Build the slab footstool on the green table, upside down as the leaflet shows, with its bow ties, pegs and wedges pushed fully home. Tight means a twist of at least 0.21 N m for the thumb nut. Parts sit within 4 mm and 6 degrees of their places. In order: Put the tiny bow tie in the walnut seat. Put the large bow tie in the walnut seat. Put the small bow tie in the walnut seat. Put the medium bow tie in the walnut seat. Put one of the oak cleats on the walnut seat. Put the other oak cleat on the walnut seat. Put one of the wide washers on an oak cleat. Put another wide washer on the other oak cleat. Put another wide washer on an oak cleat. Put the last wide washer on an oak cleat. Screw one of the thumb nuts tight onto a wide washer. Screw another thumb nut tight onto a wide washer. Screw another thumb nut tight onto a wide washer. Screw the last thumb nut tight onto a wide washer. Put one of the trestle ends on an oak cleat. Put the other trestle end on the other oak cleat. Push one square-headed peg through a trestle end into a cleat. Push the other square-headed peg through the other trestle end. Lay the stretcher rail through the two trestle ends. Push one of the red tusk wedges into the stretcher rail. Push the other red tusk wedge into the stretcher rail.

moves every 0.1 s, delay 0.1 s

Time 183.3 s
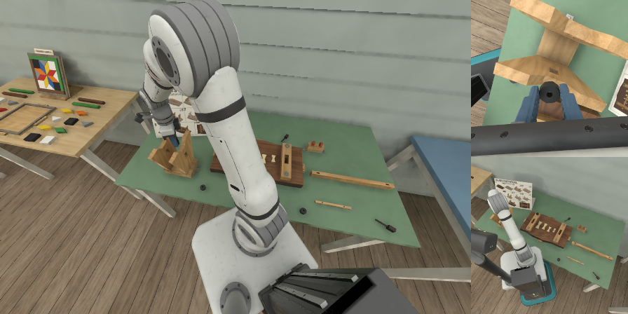C554 R440635367499600500458500591029e491520311

R560508505501458499500
R560510504500458499500
R560512504500459498500
R557518501501462499500
R552525498501466499500
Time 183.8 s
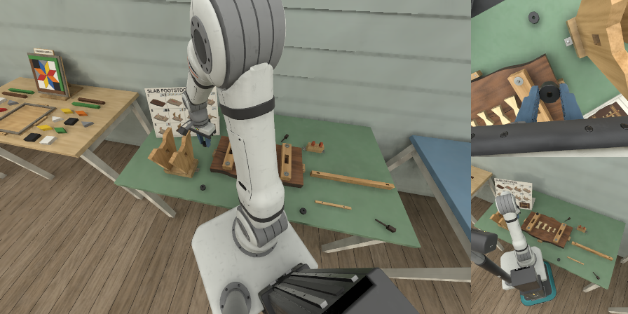C554 R472641369500600500407500537029e503517310

R544535494500474499500
R535542492500481499500
R526538493500487499500
R519528494500491500500
R510515496
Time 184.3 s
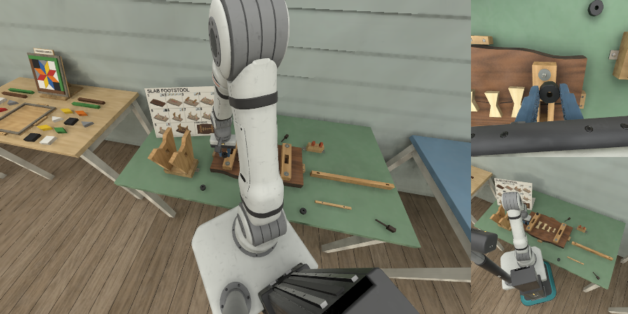C554 R489659365500600500400500504029e505520320

R503505499501499500500
hold
hold
R500508501
R500517502499500500500
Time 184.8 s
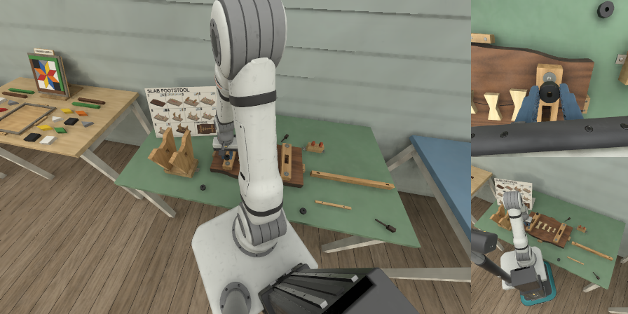C554 R490662365500600501400500503029e505521322

R500522502
R501520502
R501515501
R500510500
R500507500
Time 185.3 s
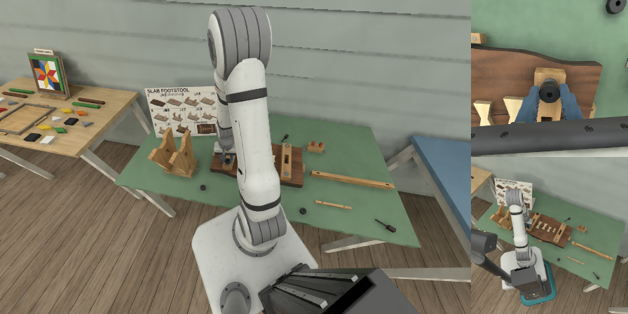C554 R490671366500600500400500503029e502526331

R500506499
R500504500
hold
hold
R500501500500523500500
R500501500500547500500
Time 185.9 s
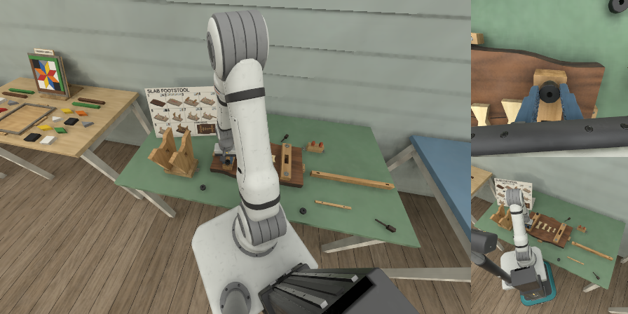C554 R490672366500600500400500507029e502527332

R500502500500557500500
R500502500500558500500
R500501500500559500500
R500501500500559500500
R500501500500558501500
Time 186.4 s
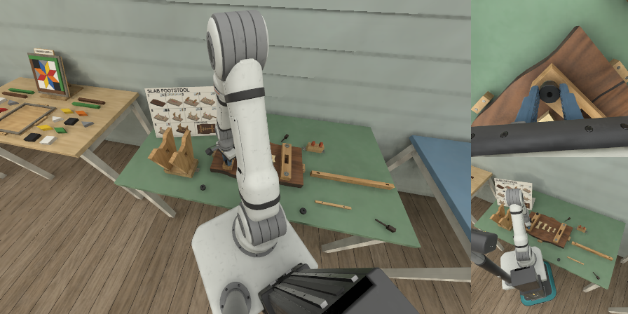C554 R490672366500600500456500590029e502527332

R501501500500558501500
R501501500500558500500
R501501500500558500500
R501501500500559500500
R500501499500559500500
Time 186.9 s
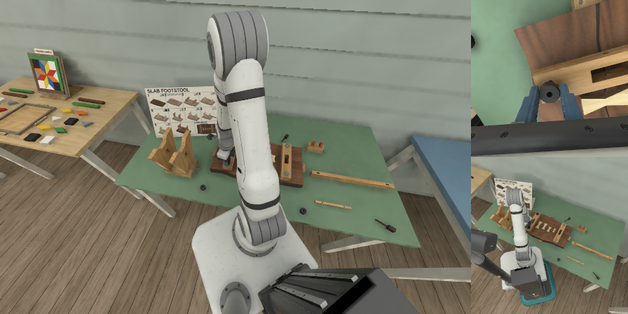C554 R490672366500600500557500582029e502527332

R500501499500558500500
R500502499500558500500
R500502499500558501500
R500502499500558501500
R500502499500559500500
